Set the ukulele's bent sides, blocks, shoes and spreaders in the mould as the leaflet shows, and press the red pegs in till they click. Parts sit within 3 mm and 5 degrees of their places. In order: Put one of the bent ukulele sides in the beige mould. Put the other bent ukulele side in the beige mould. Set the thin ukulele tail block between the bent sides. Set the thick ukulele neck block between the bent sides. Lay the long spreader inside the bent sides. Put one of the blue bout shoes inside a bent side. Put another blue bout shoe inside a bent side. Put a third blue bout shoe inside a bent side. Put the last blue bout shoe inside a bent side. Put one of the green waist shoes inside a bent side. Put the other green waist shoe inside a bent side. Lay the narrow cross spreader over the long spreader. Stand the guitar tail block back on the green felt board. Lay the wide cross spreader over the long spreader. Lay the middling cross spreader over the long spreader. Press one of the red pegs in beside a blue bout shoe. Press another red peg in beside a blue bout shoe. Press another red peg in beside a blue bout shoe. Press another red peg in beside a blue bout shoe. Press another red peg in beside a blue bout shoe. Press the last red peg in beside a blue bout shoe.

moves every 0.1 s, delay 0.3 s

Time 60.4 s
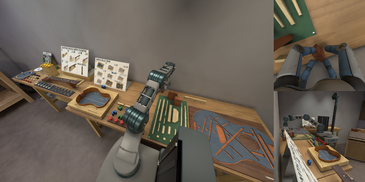C543 R568658433499599512491488599040t500472657i536500658m500530658r464500658e530582365 E431543

R479471478
R476471475500501500500
R469474474500503500500
R460478475499504500500
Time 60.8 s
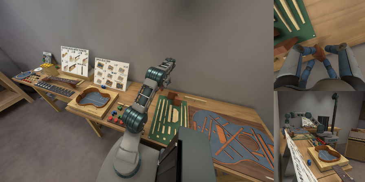C543 R563646428499599513490487599040t500472657i536500658m500530658r464500658e526574360 E431543

R450485478499504500500
R443491481499504500500
R438496483499505500500
R436498484499506500500
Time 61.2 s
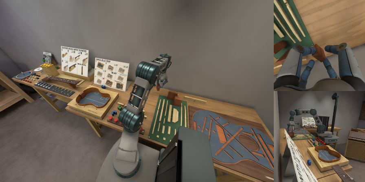C543 R549635417500599513494487599040t500472657i536500658m500530658r464500658e513561350 E431543

R436500484499506500500
R436500485499506500500
R436500485499507500500
R436500485499507500500
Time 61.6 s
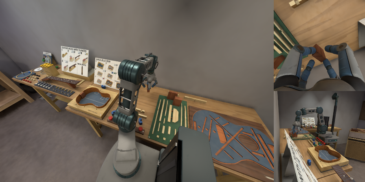C543 R523634410502599513502487599040t500472657i536500658m500530658r464500658e494554339 E431543

R436500485499507499500
R436500485499506499500
R436500485499506500500
R436499485499507500500
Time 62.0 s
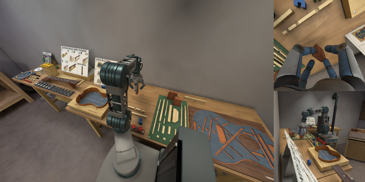C543 R496634404504599512512487598040t500472657i536500658m500530658r464500658e478551329 E431543

R436499485500506500500
R436500485500506500500e481500489
R436500485499506500500
R437501485499505500500
